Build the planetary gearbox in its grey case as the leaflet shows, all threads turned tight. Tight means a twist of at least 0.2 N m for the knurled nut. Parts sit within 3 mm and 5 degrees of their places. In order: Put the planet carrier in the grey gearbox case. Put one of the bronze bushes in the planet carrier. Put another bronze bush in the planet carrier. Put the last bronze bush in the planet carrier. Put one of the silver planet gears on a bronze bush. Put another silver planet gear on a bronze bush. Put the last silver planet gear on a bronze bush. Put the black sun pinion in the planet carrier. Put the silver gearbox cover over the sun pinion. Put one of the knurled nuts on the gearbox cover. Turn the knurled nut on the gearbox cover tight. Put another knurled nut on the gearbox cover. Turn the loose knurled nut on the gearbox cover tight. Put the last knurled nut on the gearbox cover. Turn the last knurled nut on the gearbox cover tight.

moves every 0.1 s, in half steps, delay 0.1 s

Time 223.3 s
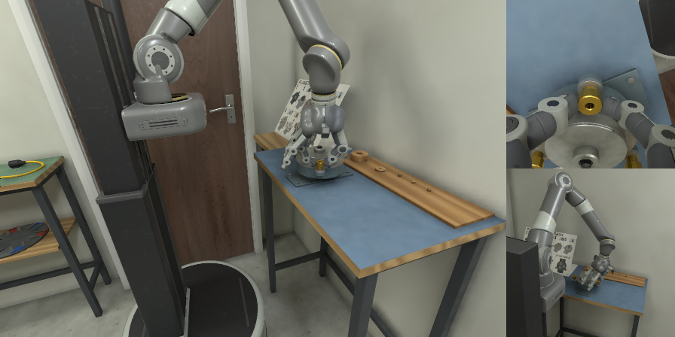C524 R544571416506598518405500532018t500477675i530598675m500518677r470599675e500428453

R496498493500520500500
hold
hold
R499500498500500500500
Ri500498501m500459477
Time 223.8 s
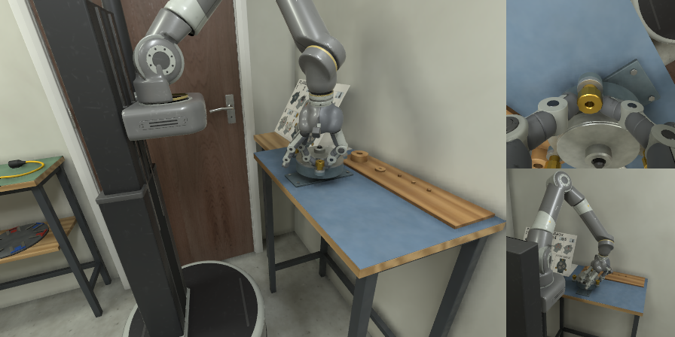C524 R544571416507598518408500539018t500477675i530596675m500518677r470595676e499428454

hold
hold
R500500500500500500500
hold
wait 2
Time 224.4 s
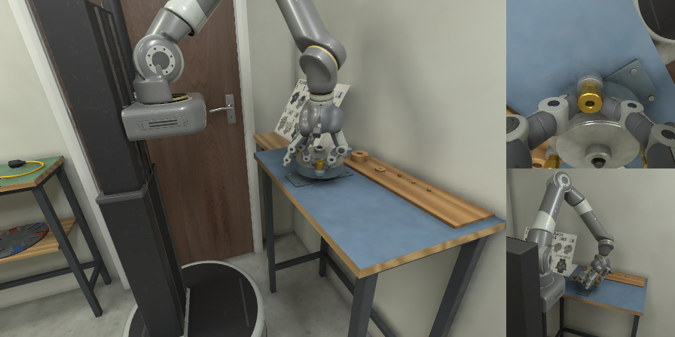C524 R544571416507598518408499538018t500477676i530594676m500519677r470595676e499428454

Rt500521491m500470486
Rt500506498m500491497
Rt500499500m500501500
Rt500498500m500502500
Rt500497500m500502500
Rt500497500m500503500
Rt500497500
hold
Rt500499500i500514492m500502500r500514492
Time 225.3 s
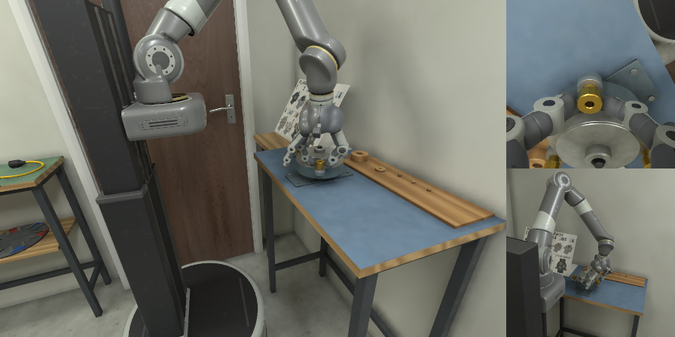C524 R544571416507598518408500539028t500472676i530594676m500524678r470595676e499428454

Ri500520489m500502500r500517491
R499498498500494500500i500520488r500517490
R498498492499470498500i500516489r500516489
R499498489499446498500i500511491m500501500r500512491
